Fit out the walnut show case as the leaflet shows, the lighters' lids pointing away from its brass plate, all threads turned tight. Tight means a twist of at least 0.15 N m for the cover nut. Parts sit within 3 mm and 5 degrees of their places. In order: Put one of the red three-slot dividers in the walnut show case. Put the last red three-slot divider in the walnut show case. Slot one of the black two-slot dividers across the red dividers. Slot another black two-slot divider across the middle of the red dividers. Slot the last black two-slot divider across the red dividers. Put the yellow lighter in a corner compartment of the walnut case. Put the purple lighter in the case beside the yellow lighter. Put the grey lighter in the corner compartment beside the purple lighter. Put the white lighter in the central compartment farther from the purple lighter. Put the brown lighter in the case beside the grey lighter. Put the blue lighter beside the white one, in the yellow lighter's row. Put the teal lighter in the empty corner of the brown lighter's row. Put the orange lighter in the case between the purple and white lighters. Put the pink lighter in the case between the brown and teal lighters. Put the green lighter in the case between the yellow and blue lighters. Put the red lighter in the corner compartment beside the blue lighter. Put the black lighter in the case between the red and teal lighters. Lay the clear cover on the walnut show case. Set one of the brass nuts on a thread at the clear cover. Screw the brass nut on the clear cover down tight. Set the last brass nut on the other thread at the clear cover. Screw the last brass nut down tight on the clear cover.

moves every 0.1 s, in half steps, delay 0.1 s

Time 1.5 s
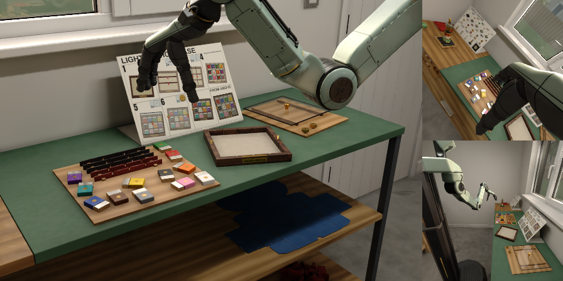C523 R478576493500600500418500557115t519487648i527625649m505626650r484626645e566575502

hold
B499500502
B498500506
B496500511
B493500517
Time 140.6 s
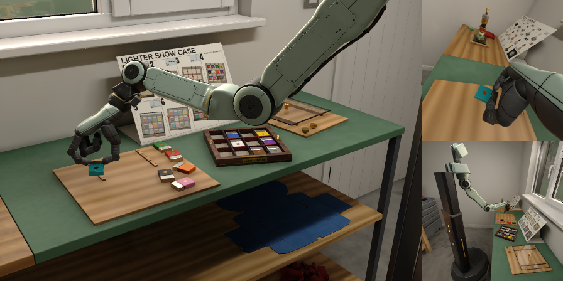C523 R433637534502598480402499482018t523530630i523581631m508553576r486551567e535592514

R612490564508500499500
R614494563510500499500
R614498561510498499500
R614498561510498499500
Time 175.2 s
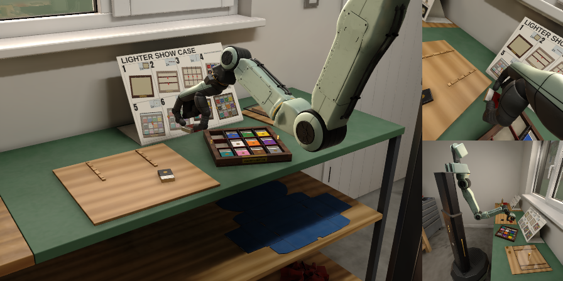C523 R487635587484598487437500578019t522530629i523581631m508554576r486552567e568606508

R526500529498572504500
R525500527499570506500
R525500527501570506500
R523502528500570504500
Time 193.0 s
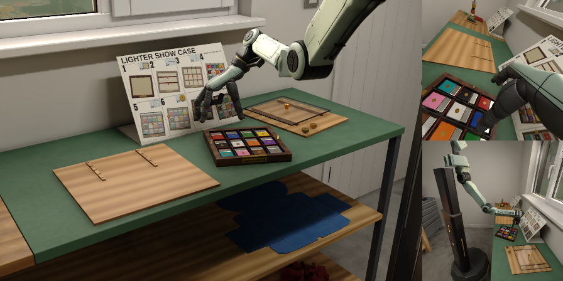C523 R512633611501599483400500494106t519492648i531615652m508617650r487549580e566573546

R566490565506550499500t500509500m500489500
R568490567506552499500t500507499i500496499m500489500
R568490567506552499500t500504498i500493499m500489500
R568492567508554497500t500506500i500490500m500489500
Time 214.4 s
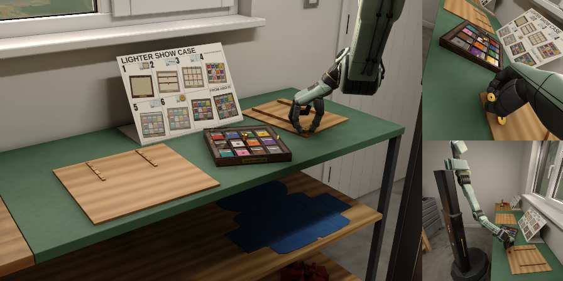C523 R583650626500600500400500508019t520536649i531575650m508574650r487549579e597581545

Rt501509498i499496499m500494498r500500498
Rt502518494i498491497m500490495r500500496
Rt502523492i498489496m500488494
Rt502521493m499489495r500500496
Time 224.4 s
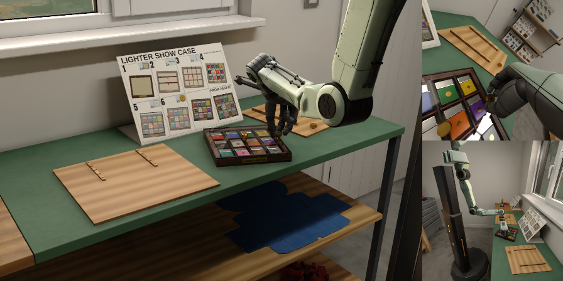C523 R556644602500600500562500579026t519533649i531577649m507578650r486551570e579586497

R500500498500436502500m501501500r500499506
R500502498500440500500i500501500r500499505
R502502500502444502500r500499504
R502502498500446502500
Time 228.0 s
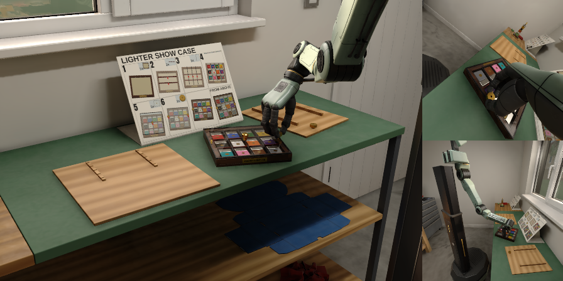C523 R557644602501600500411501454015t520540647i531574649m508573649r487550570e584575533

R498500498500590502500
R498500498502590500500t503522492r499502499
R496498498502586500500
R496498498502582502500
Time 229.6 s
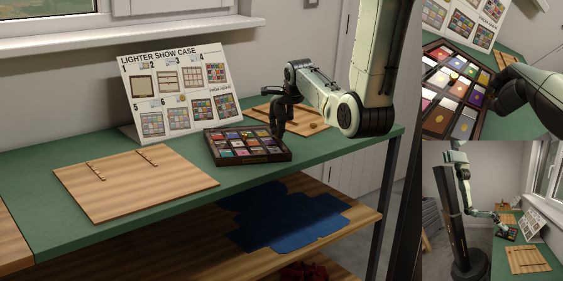C523 R556644601500600500506500600015t519540647i531574649m507574649r486552568e583587488

R498500502500554498500
R498500502500558498500
R498500504500562500500
R498500502500568500500
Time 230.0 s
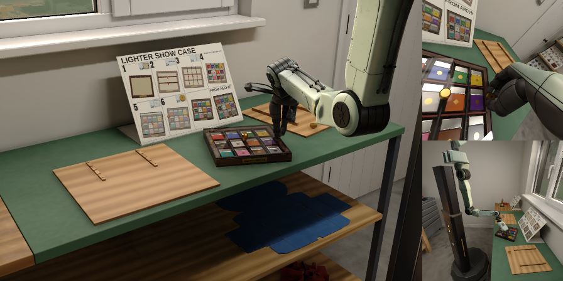C523 R556644601500600500542500591015t519540647i531574649m507574649r486552568e581587494

R498500502500574498500t505522492
R498500504500578498500
R498498504500580498500
R500498504500584500500
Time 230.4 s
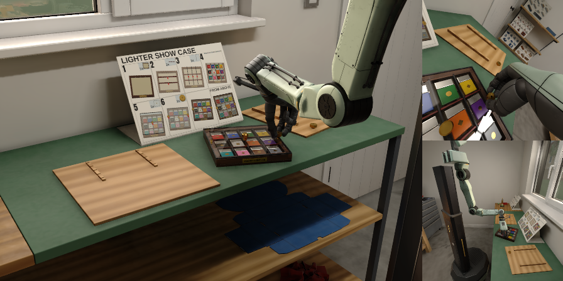C523 R556644602500600501588499548015t519540647i531575649m507574649r486552568e572584507

R500500504498586500500
R500500504498584498500
R500500502498556498500
R502500502498522500500
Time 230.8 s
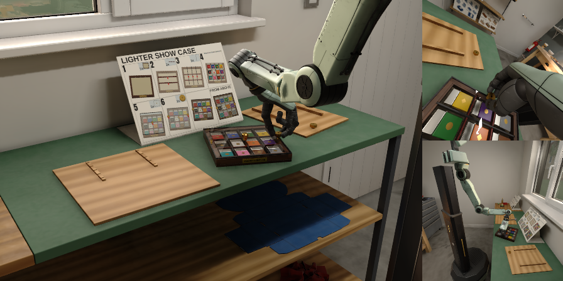C523 R555644602501600501600499494015t520541647i531575649m507574649r486552568e564578523

hold
hold
R502500502500496500500t502513496i499494498m500494498
R502500502500488500500t500502500i500499500m500499500
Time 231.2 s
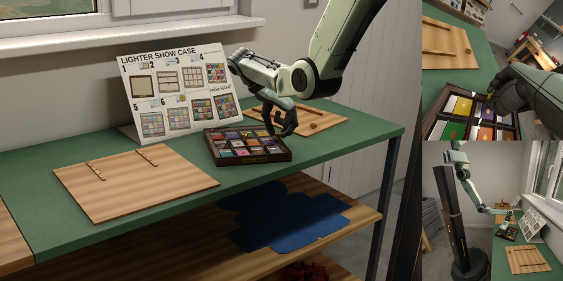C523 R555644602500600500600500493015t520540647i531575649m507574649r486552568e564577524

R502500500500462500500t500499500i500501500m500501500
R500500500500432500500
R500500500500418500500t500500499i500501500m500501500
R502498498502414500500i500501500m500501500
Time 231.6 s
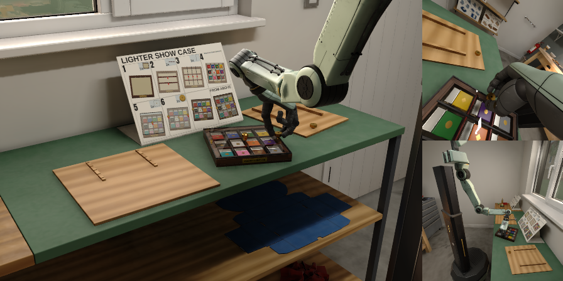C523 R556644602500600499596500528019t520538648i531576649m507576649r486552568e570582512

R502500498502416500500t499499500i500502500
R502500500502420500500i500501500m500501499
R502500500502424500500i500499500
R502500498502428500500
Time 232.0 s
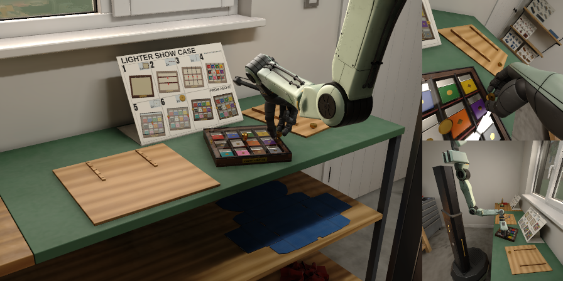C523 R556644602501600499556500583022t520536648i531577649m507577649r486552568e579586497

R502500498502434500500t500501499
R502498500502440500500
R502498500500444502500t500501500
R502500500500448502500t500501500
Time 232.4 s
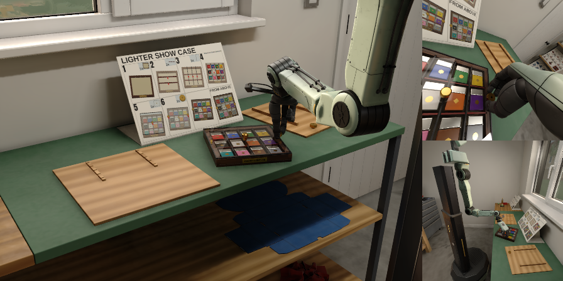C523 R556644602501600500517500598021t520537647i531576649m507577649r486552568e583587489

R502500502502448502500
R502500500500448500500
R502500500500450500500
R500500502500450502500
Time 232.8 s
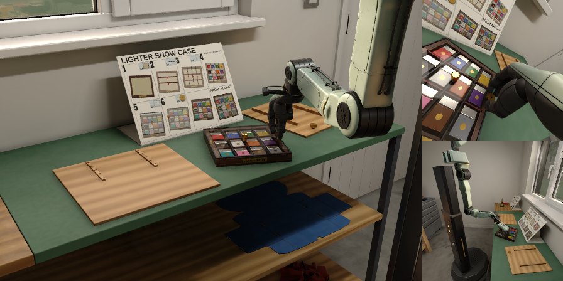C523 R556644602501600500478500598021t520537648i531576649m507577649r486552568e584587489

R500502502500448502500t500502500
R502500502500446500500
R502500502498444500500
R500500502498440500500t500503499
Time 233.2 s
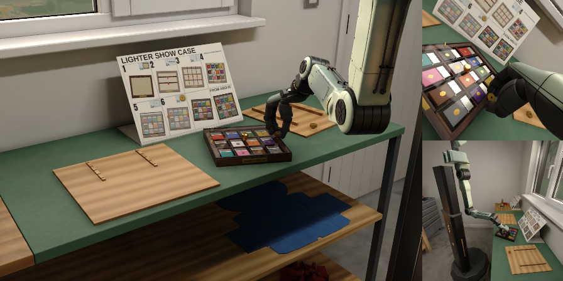C523 R556644602501600501437500578021t520537648i531576649m507577649r486552568e584587495

R500500502498436500500
R500500502498430500500
R500498502498424500500
R500498502498418500500t499503499
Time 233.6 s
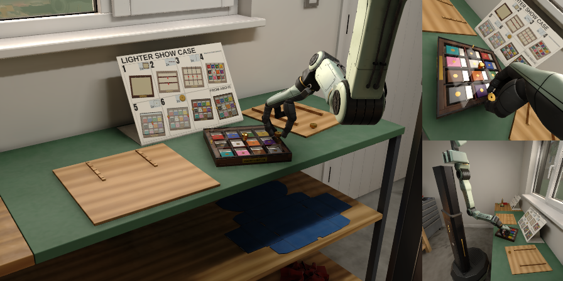C523 R556644602501600501406501535021t520537648i531576649m507577649r486552568e585584509

R500500502498414500500
R500500502496408500500
R498500502496406498500
R498500502498406498500
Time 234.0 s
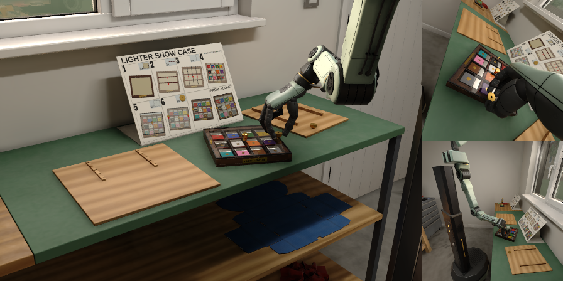C523 R557644602500600501405501468020t520537647i531576649m507577649r486552568e584576531

R498498500498410498500t499497501i500503501m501501501r501496512
R498496500496438498500t500499501i500501501
R498496498496472498500t501509498i499496499m500496499r501498508
R502498498498492498500t502520494i499489497m500491497r500501498
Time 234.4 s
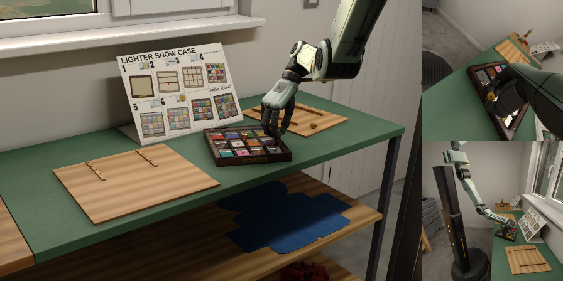C523 R556644603500600501429500430023t519536648i531578650m508578649r487548578e580569544

Rt500498501i500501500m500500501r500500501
Ri500502501
Rt500495502m500504502
hold
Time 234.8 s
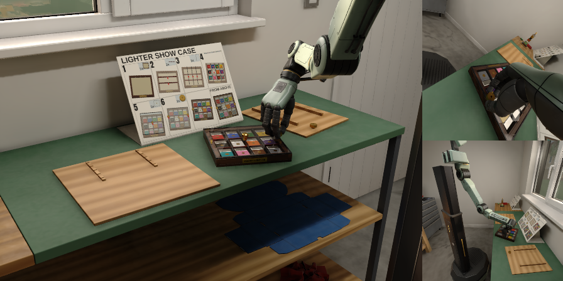C523 R556644602500600500430500429022t519536649i531577650m508577650r487548579e580568544

Rt500499500m500501500
R500500500t500504500i500496500m500496500
Rt501508498i500496499m500496499
Rt500502500i500498500m500499500
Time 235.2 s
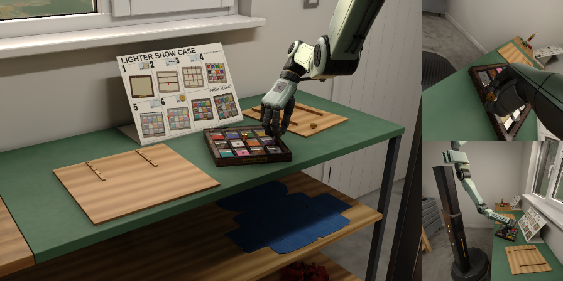C523 R556644602501600500430500429020t519537649i531575650m508575650r487548579e580568544

Rt500503499i500498499m500499499
R500500498500516500500t501508498i499495499m500496499r500500498
R500500498500552500500t501515496i499492498m500493498r500500496
R500498498500578502500t502519494i499490497m500492497
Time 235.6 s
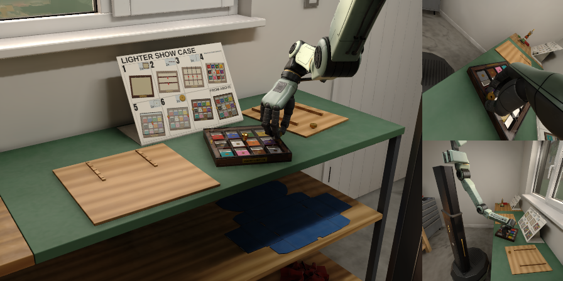C523 R556644602501600500414501449016t519538648i531574650m508573649r487548577e582571540

R500498498502586502500t502517495i499492497r500500496
R500498496502588500500t503514496i499493498m500495498r500500497
R500498496502588500500t503512497i499494498r500500497
R500498498502588502500t503510498i499496499m499496499r500501497
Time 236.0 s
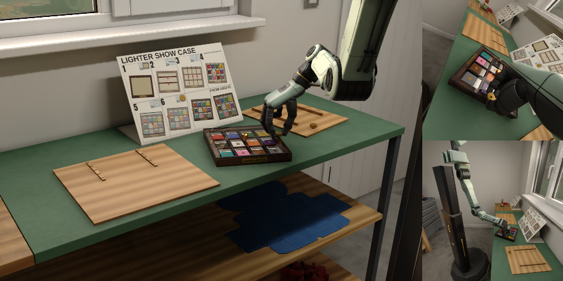C523 R557644602501600500401501513016t518538649i531573650m508573649r487548573e585581520

R498498498502584502500t503509498m499497499r500501497
R498498496502580502500t503507498i499497499m500498499r500501497
R498498498502574500500t503506498i499498499m500499499r500501498
R498500498502570500500t503504499i499498500
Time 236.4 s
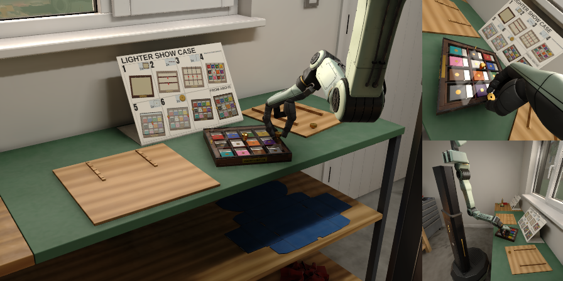C523 R556644602500600499421501561017t519538649i531574650m508574650r487550570e584586502

R498500498502564500500t502505499r500501501
R498498498502560500500t502509498i499496499m500497499
R498500498502556500500t502512497i499495498m500495498r500501500
R498500500502552500500t502510497r500501499
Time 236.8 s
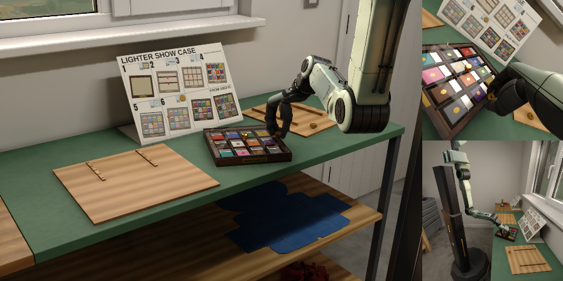C523 R556644602500600500461500592016t519538649i530573650m508574649r487551570e584587491

R498500500502550500500t502509498i500496499m500496499r499501498
R498500500502548500500t502509498
R498500500500548498500t502511497m500495498r500500498
R498500500500550498500t502510498
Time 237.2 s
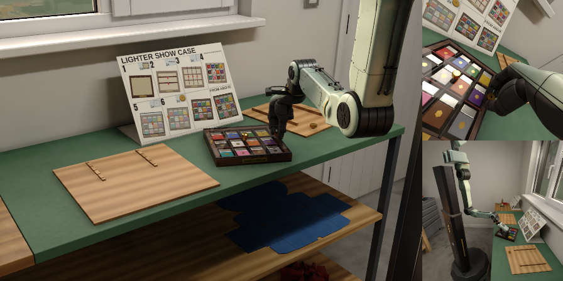C523 R556644602500600500492500600016t519538649i531573650m508574650r486552568e584587488

R498500500502550500500t502508498i499497499m500496498
R498500500500552500500t502507498m500497499
R498500500500556498500t502506498i499498499r500500501
R496500500500560498500t502505499m500497499r500499502
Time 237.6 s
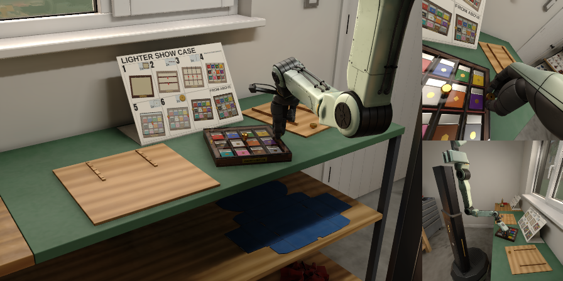C523 R556644602500600500532500595017t519538648i531574650m508574650r487551567e582587491

R496500502500566498500t502507498
R498500502500570498500t502510498i499495499m500495498r500500501
R498500502498574500500t502513497i499494499m500494498r500501499
R498498502498580500500m500493497
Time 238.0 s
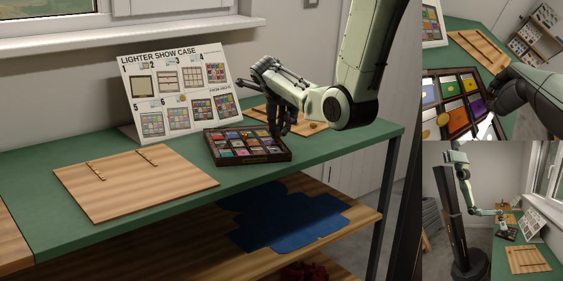C523 R556644602499600501575500566016t519539649i530574650m508574650r487551569e576585502

R498498502498584498500t502511497m500494498
R498500502498584498500t502508498i500496499m500495499
R498500502498584498500t502506499i500497499m500497499
R498500502498568498500t502504499i500498499
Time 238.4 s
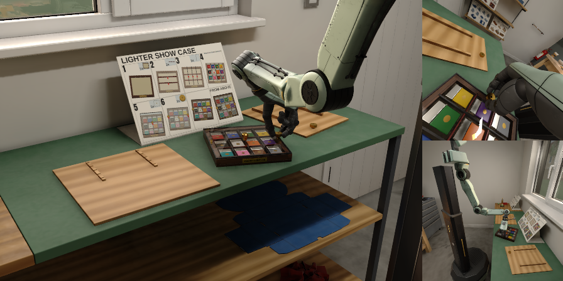C523 R556644602500600501600500508016t519539649i531574650m508574650r487552568e566580519

R500500502498536498500t501503499r500499502
Rt501502499i499499499m500498499r500498503
Rr500498504
Rt502506499i499498500m499497499r500499503
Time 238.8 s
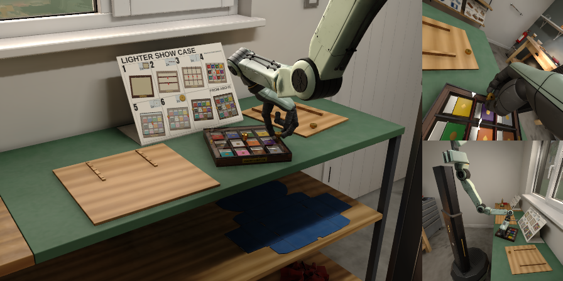C523 R556644602501600500600499493018t519537649i531574650m508575650r487550571e564577524

Rt501504499i500498500m500498499r500500501
R498500500500496500500t500501500i500499500m500499500r500501498
R500500500500478500500t500499500i500500499m501501500
R500500500500448502500t500498500i500501500m500501500
